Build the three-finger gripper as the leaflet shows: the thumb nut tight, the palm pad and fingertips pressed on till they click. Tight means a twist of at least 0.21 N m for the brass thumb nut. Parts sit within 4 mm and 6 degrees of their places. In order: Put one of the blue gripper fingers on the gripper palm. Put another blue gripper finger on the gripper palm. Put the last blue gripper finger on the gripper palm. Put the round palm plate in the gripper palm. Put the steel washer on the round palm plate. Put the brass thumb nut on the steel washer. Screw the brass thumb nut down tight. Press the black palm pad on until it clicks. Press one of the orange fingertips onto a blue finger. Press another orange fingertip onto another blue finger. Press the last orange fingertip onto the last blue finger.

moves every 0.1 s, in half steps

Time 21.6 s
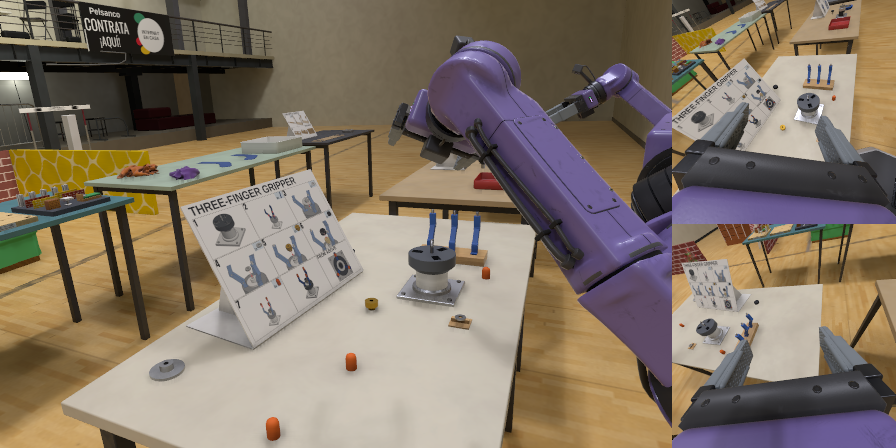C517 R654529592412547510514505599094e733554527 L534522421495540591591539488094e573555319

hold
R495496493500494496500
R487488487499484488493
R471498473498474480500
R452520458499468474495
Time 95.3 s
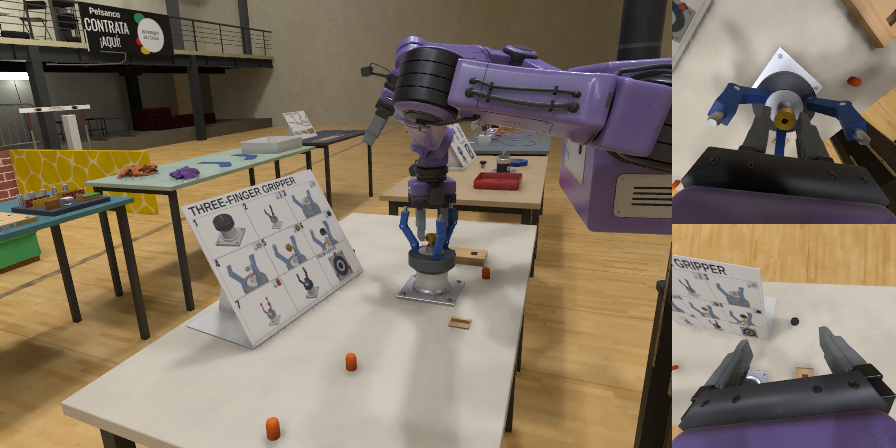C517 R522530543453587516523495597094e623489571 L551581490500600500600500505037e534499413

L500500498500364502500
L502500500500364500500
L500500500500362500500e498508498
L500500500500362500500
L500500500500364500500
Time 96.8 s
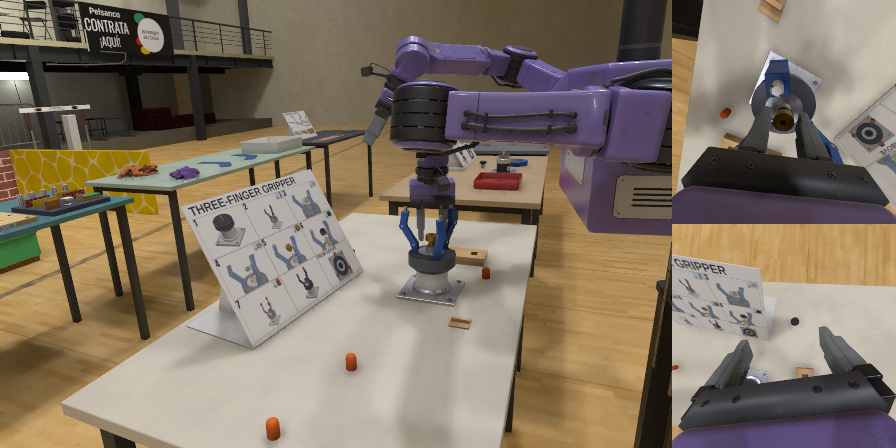C517 R522530543453587516523495597094e623489570 L551581490501600500401501513028e532509410

hold
hold
L500500500500508500500
L500500500500546500500
L500500500500590500500
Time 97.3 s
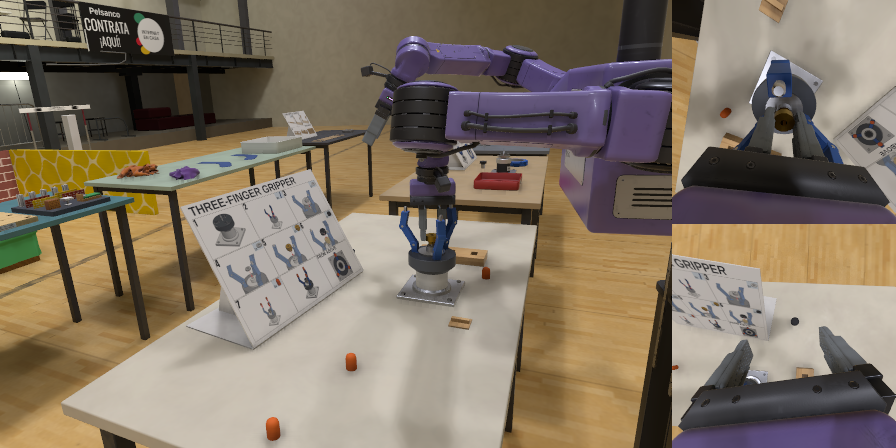C517 R522530543453587516523495597094e623489570 L551581490501600500401501514028e532509410

L500500500500624500500
L500500500500634500500
L500500500500638500500
L500500500500638500500
L500500498500638500500
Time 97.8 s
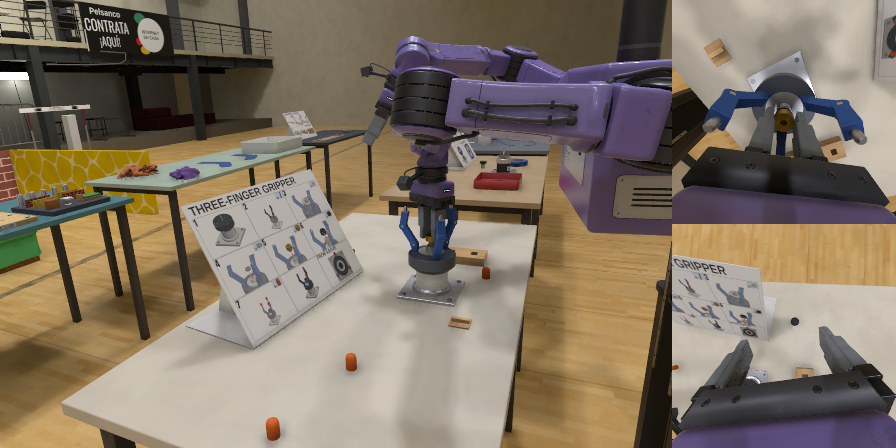C517 R522530543453587516523495597094e623489570 L551582490500600500451501587028e533505412

L502500498500638500500
L502500498500638500500
L502500498500638500500
L502500496500638500500
L500500496500638498500
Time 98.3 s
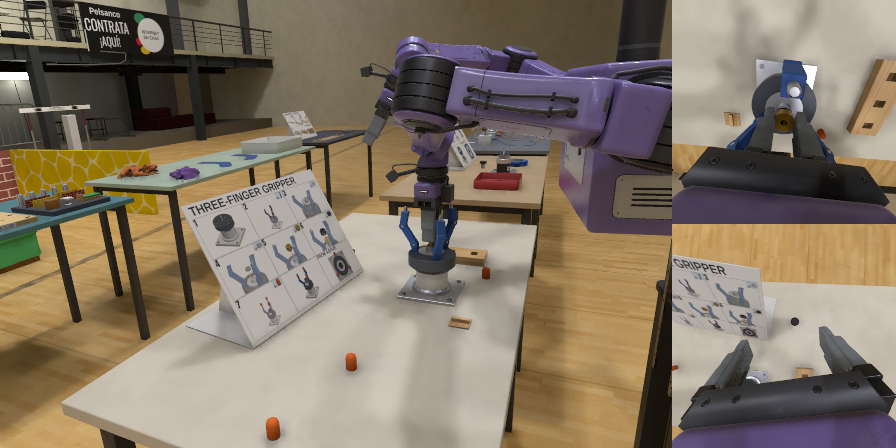C517 R522531543453587516523495597094e623489570 L551582491500600500559501581028e534501413

L500500496500638498500
L500500496500638498500
L501500494500638500500
L501500494500638500500
L499500494500638500500
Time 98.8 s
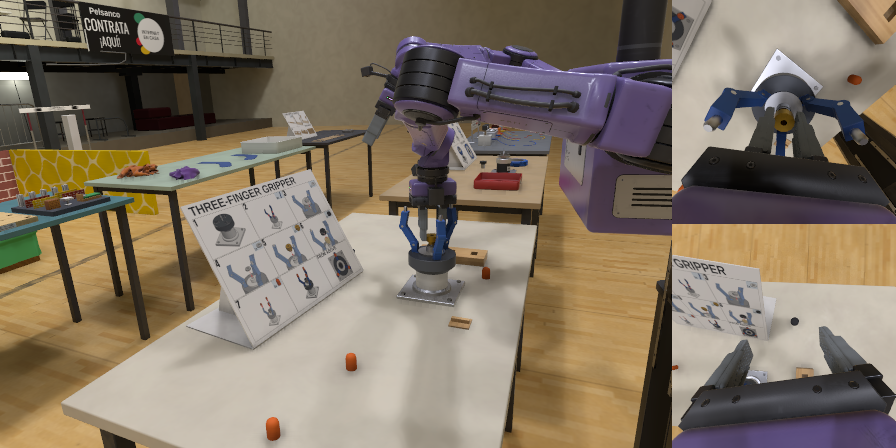C517 R522530543453587516523495597094e623489570 L551582491500600500600500500028e534498413

L499500494500638500500
L498500496500636500500
L496500496498636500500
L496500496498638500500
L496500496500638500500
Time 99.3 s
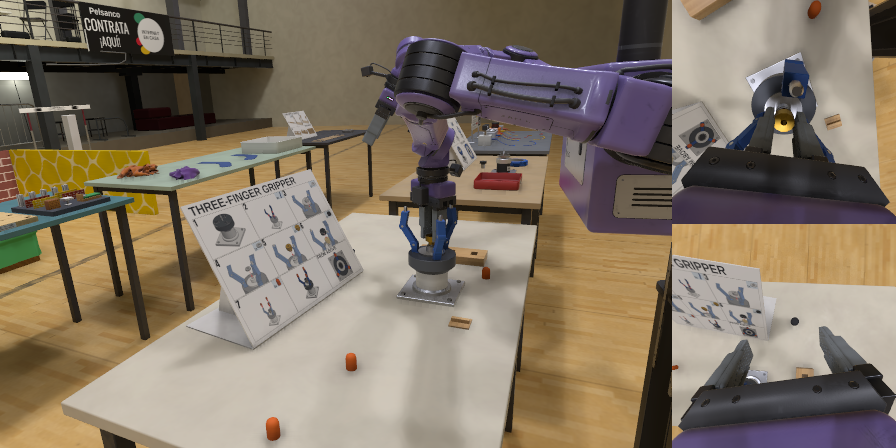C517 R522530543453587516523495597094e623489570 L551582491500600500551500414028e535497414

L496500496500638500500
L496500498500638500500
L496500498500638502500
L496500498500638502500
L496500498500638500500
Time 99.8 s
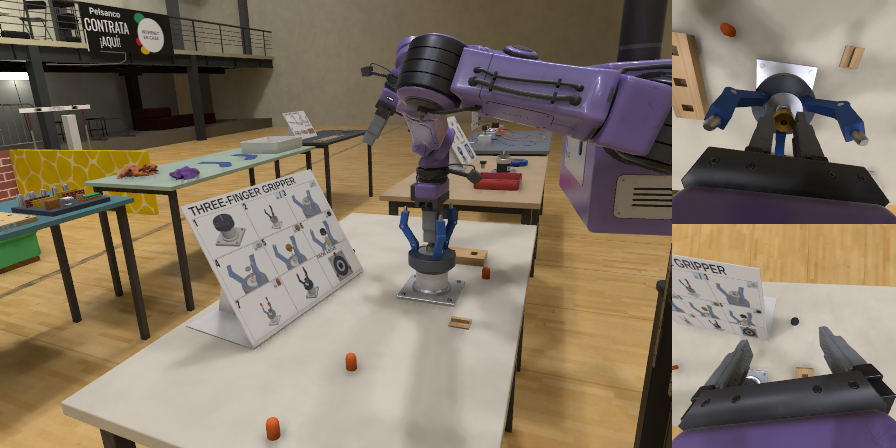C517 R522530543453587516523495597094e623489570 L551582490500600500443500418028e536495414

L496500500500630500500
L496500500500592500500
hold
hold
hold
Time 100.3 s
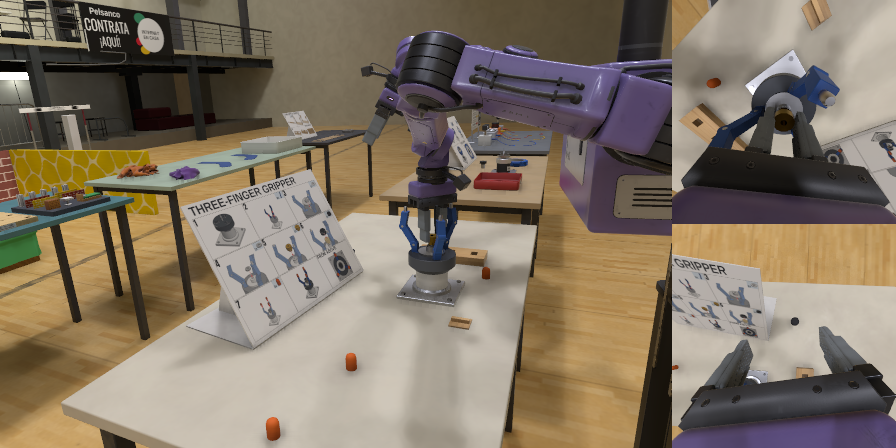C517 R522530543453587516523495597094e623489570 L551582490500600500406500466028e536495414

hold
L498500500500500500510
L498500500500500500509
hold
hold
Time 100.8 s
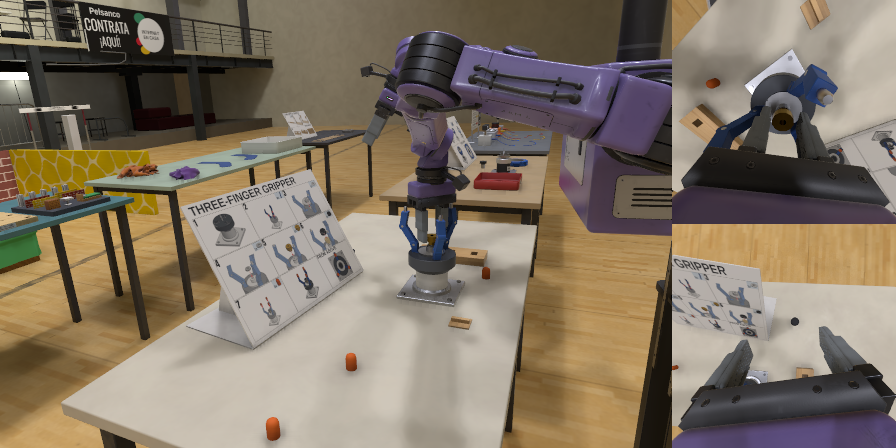C517 R522530543453587516523495597094e623489570 L551582490500600500406500467037e536495414

L500498500500492500500
L500498500500454500500
L500500500500410500500e500496498
L500500500500378500500
L500500500500366502500
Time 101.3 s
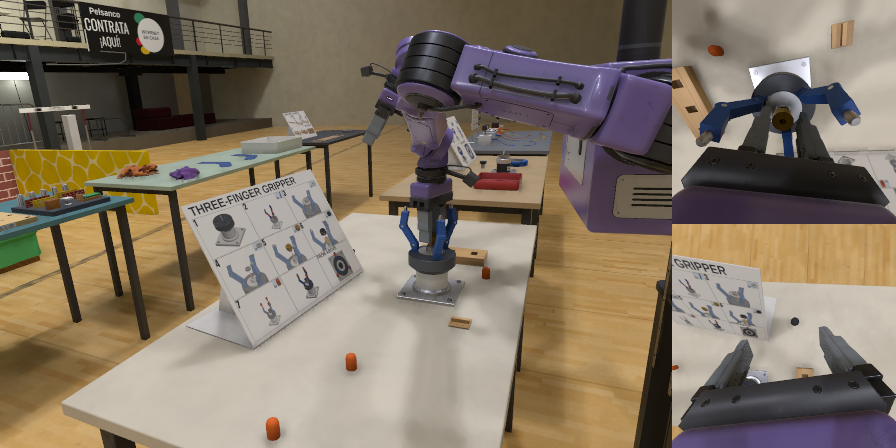C517 R522530543453587516523495597094e623489570 L551582490501600500436500424037e536494414

L500500500500364502500
L500500500500364500500
L500500498500364500500
L500500498500364500500
L500500498500364500500
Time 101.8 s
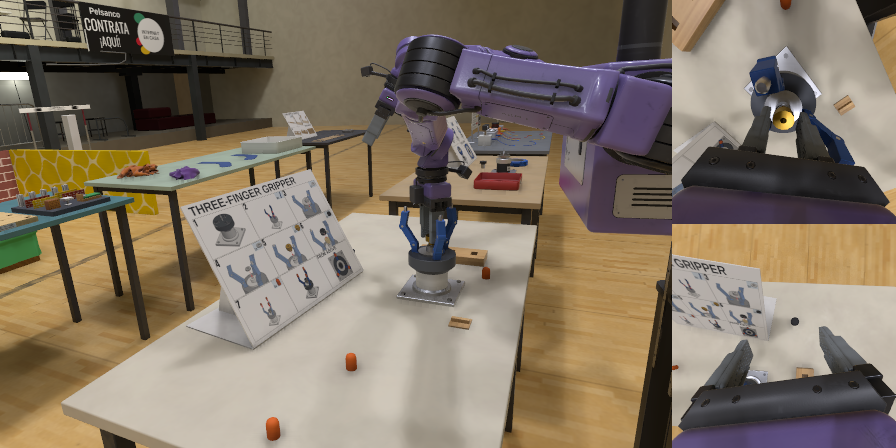C517 R522530543453587516523495597094e623489570 L551582490500600500532500405037e535496414

L502500500500364500500
L502500500500364500500
L500500500500364502500
L500500500500364502500
L500500500500364500500
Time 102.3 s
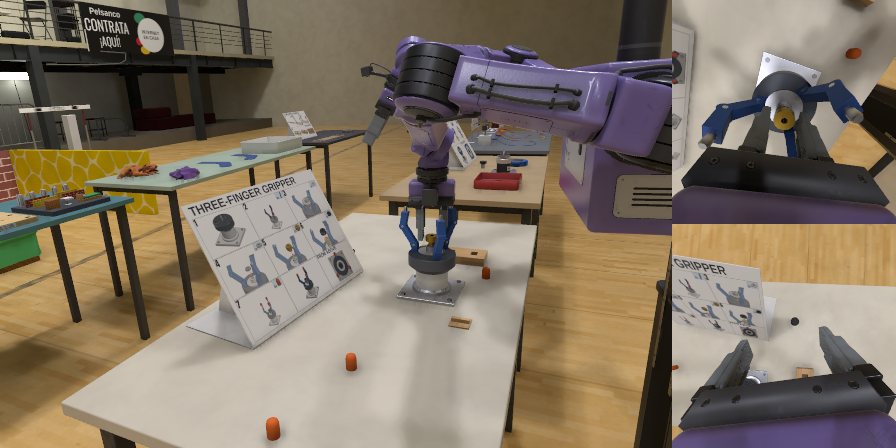C517 R522530543453587516523495597094e623489570 L551582490500600500598500478037e534498413

L500500500500364500500
L500498500500364500500
L500500500500362500500
L500500500500362500500
L500500500500364500500
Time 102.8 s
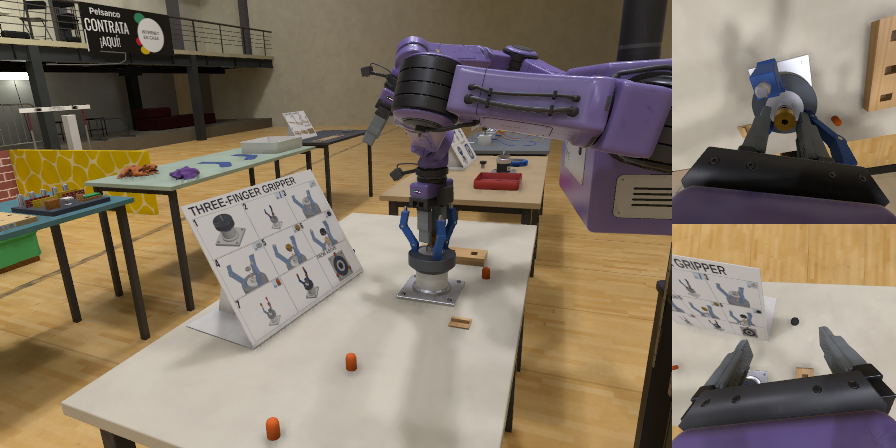C517 R522530543453587516523495597094e623489570 L551582490501600500576500565037e533501412

L500498500500364502500e498506498
L500500498498364500500
L500500498498364500500
L500500500500364500500
L500500500500364502500
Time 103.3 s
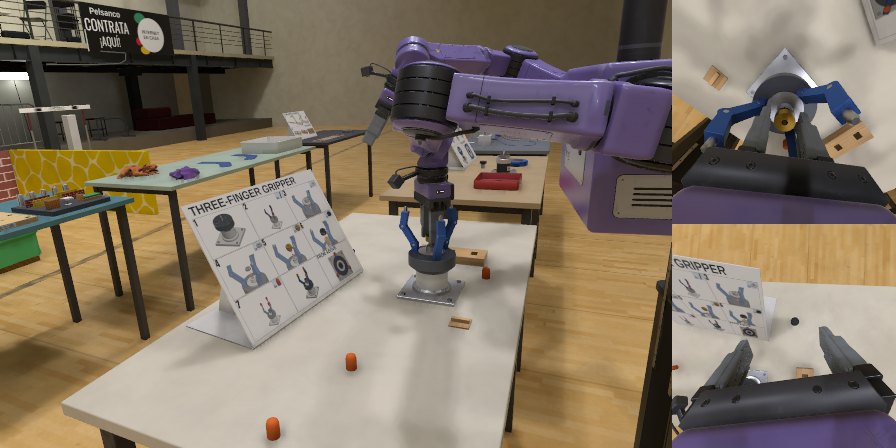C517 R522530543453587516523495597094e623489570 L551582490500600500473500596037e533503412

L500500500500364500500
L500500500500364500500
L500500500500364500500
L500500500500370500500
L500500498500408500500
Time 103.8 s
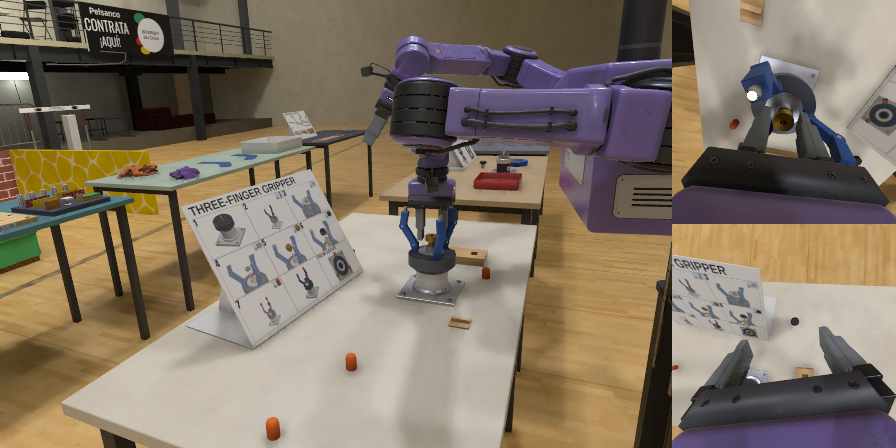C517 R522530543453587516523495597094e623489570 L551582490500600500404500529037e532508411

L500500500500452500463
hold
hold
hold
L500500500500508500500
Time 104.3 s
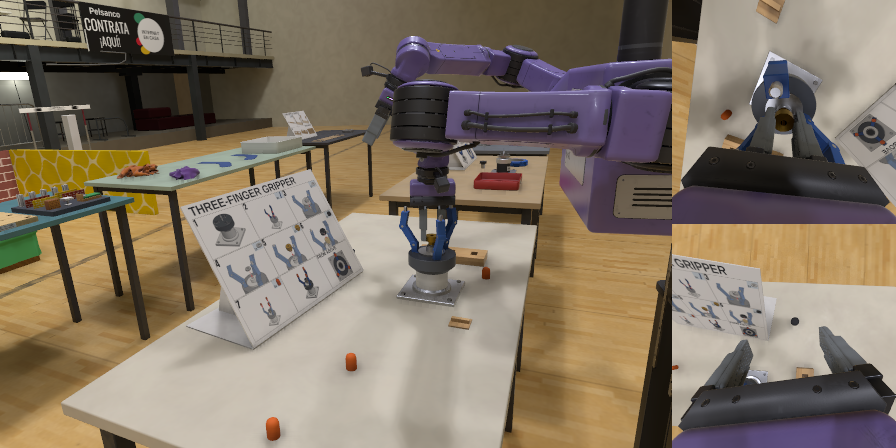C517 R522530543453587516523495597094e623489570 L551582490500600500401500517026e532509410

L500500500500546500500
L500500500500590500500
L500500500500622500500
L500500500500634500500
L500500500500636500500
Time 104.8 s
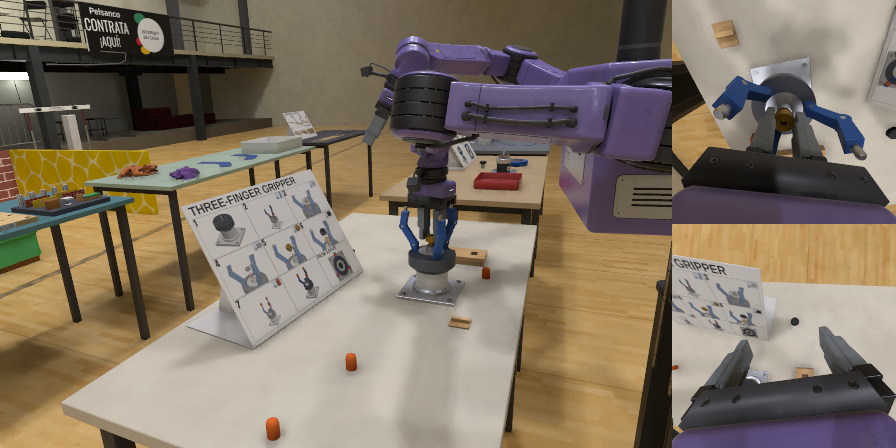C517 R522530543453587516523495597094e623489570 L551582490500600500438500579026e532506411

L502500500500636500500
L502500500500636500500
L502500498500636500500
L502500498500636500500
L502500496500636500500
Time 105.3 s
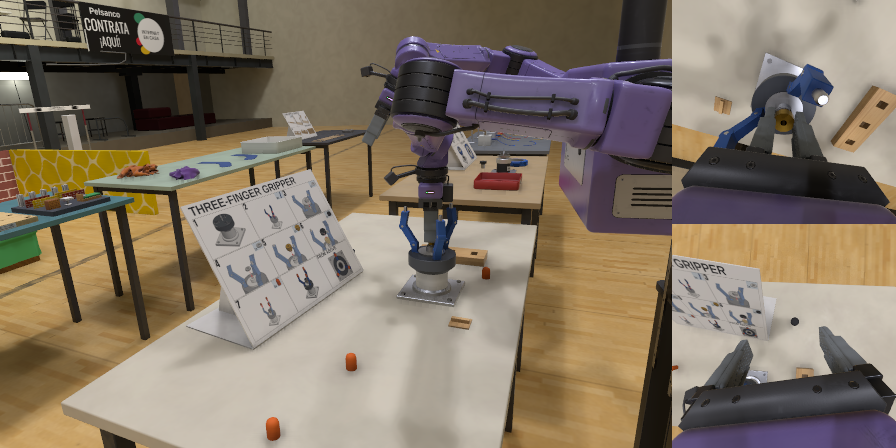C517 R522531543453587516523495597094e623489570 L551582491500600500525500597026e533502412

L502500496500638500500
L502500496500638500500
L503500494500636500500
L501500494500636500500
L501500494500636500500
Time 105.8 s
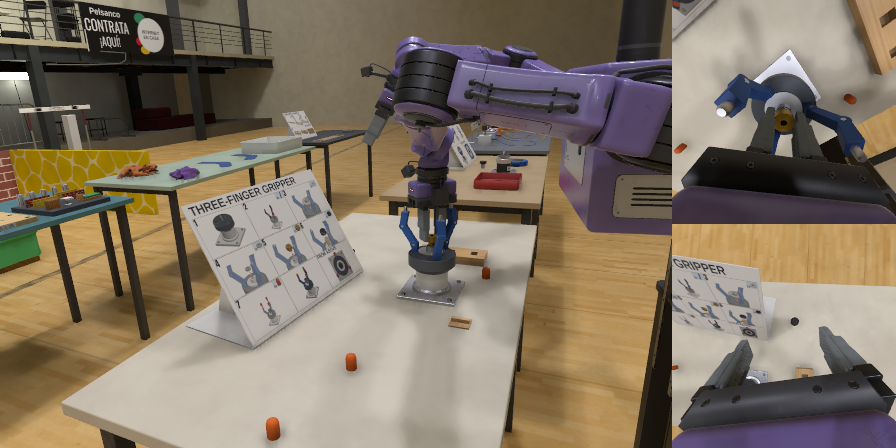C517 R522531543453587516523495597094e623489570 L551582491500600500598500518026e534499413

L501500494498636500500
L499500494498636500500
L499500494500636500500
L497500494500636500500
L497500494500636500500
